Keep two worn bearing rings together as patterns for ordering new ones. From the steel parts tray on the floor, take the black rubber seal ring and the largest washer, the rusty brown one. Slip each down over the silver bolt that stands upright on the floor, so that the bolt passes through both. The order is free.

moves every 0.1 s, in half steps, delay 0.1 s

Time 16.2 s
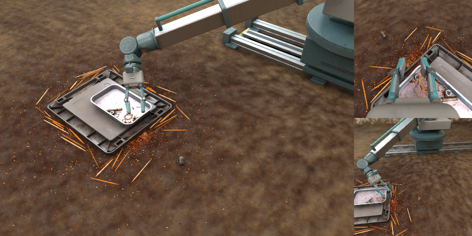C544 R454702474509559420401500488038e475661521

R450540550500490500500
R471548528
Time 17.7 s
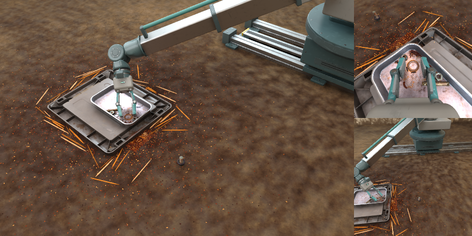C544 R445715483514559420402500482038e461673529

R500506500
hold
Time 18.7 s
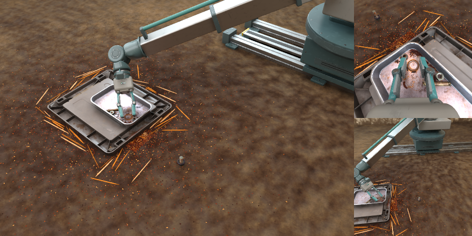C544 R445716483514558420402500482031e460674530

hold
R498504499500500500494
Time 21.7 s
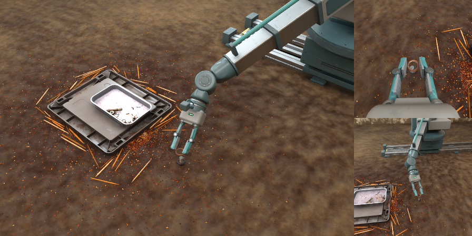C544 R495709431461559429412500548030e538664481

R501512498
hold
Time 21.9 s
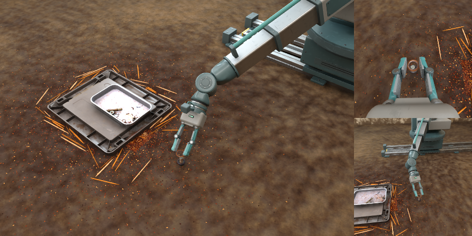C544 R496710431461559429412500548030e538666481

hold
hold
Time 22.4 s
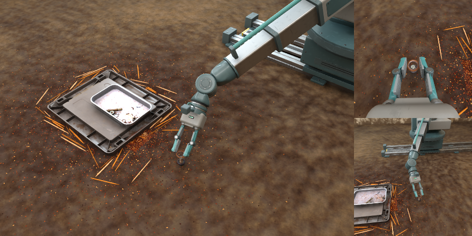C544 R496711431461559430412500548030e538667481

R503530500
R501532498
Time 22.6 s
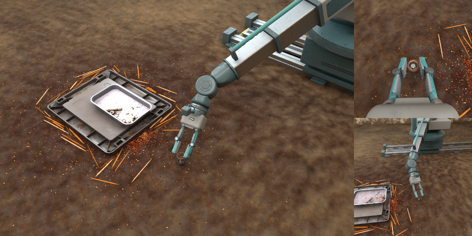C544 R496714431461559430412500548030e538668481

R500532500
R500526500498500499500
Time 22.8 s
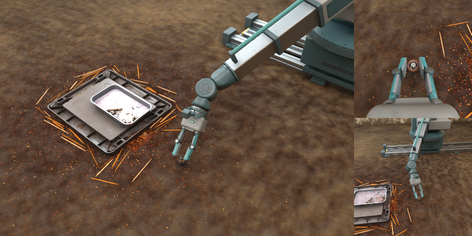C544 R496716431461559429412500548030e538671480

R500520500
R500510500
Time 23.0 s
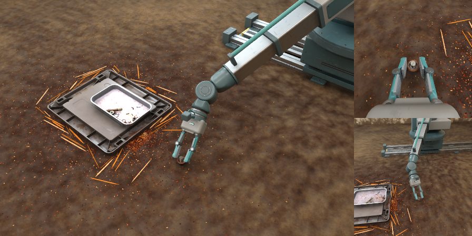C544 R496719431461559429412500548030e538673480

R500506500500500500514
hold
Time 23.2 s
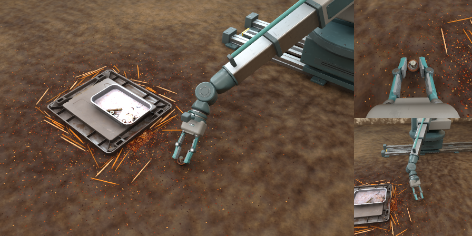C544 R496720431461559429412500548030e538674481

hold
hold
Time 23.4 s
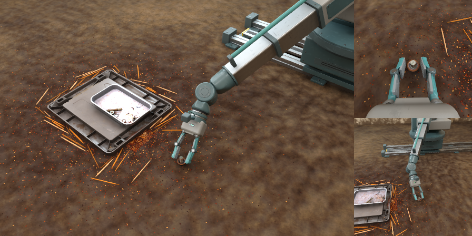C544 R496720431461559429412500548043e538675481

hold
hold
R500486500500500500526
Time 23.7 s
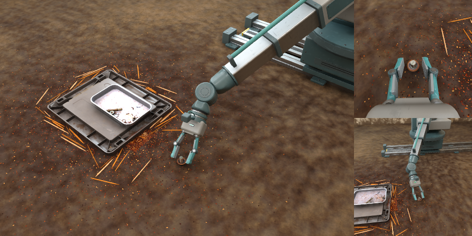C544 R496720431461559429412500548044e538675480

R500470500
R500444500
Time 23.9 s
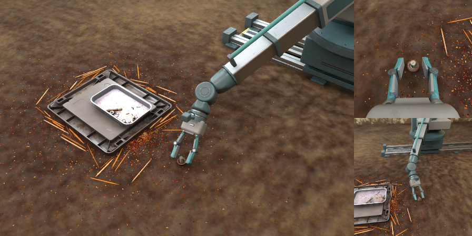C544 R496719431461559429412500548044e538674480

R502426504
R509406514
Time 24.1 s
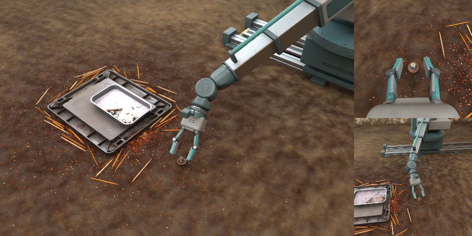C544 R496714431461559429412500548056e538671481

R515396529
R525402544
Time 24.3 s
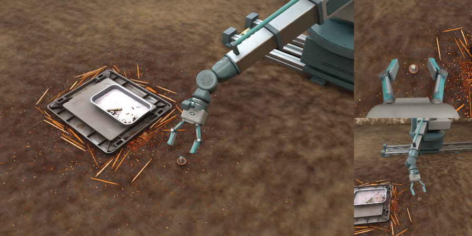C544 R497705432461559429412500548070e539664481

R527418551
R525442547
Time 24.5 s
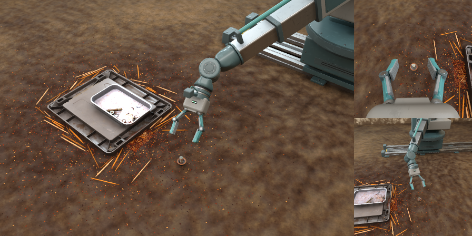C544 R499697436461559429412500548070e542655485

R519462535
R511480518
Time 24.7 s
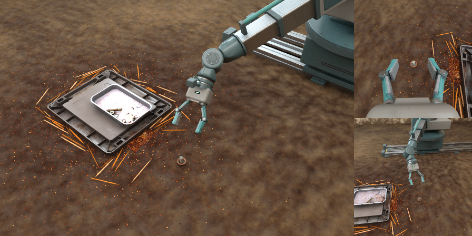C544 R501692440461559429412500548070e544650489

R504490508
hold
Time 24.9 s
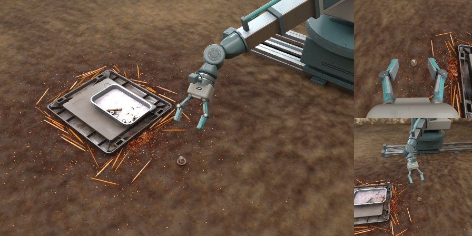C544 R502690442461559429412500548070e546648491

hold
hold
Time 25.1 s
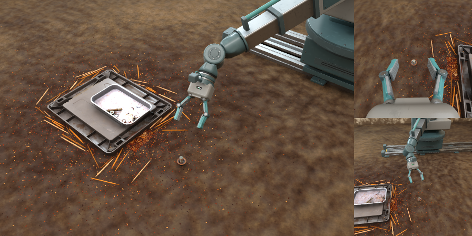C544 R502690442461559429412500548070e546648491

hold
hold
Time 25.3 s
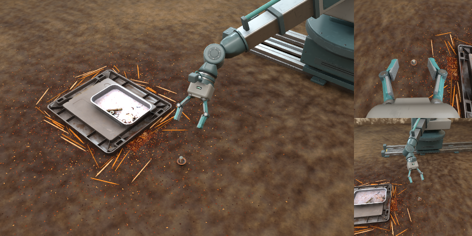C544 R502690442461559429412500548070e546648491

hold
hold
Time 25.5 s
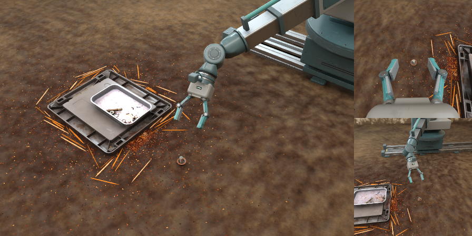C544 R502690442461559429412500548070e546648491

hold
hold
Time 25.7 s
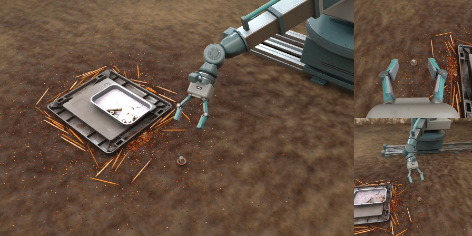C544 R502690442461559429412500548070e546648491

done
